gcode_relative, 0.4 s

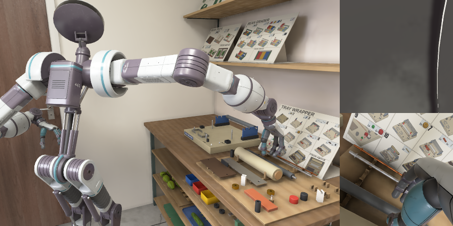R 171 -960 910, -12 17 -98, 58 -79 -21, 34, tips 21 31 153, 30 85 155, 6 85 154. L 154 340 845, -36 -28 -89, -25 95 -19, 93, tips 21 -1 153, 30 -115 154, 6 -115 154. Base. Camera -1045 -809 1397, 93 27 -24, 28 -96 -2

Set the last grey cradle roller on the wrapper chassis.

T1 G91 G1 X-0.8 Y-0.1 Z-8.6 A0.0 B0.0 C0.0 S34.2
T2 G91 G1 X0.0 Y0.0 Z0.0 A0.0 B0.0 C0.0 S93.0
